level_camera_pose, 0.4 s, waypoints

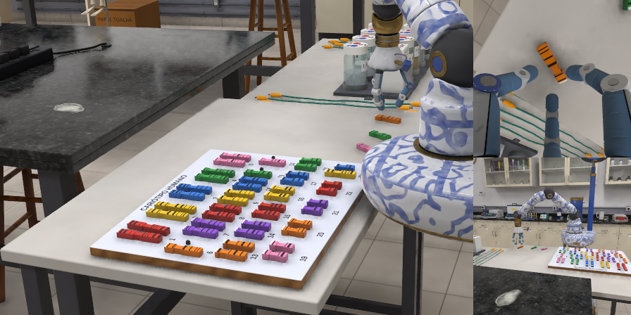R 353 605 1940, 1 100 0, -99 1 16, 40, tips 0 -28 147, 24 14 147, -24 14 146. Base. Camera 1506, -2 35 93, 100 5 0
R588651735501600500401501516040t500500500i500500500m500500500 B500500500

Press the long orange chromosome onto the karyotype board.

R589652736501600501401501517040t500501500i501500500m499500501
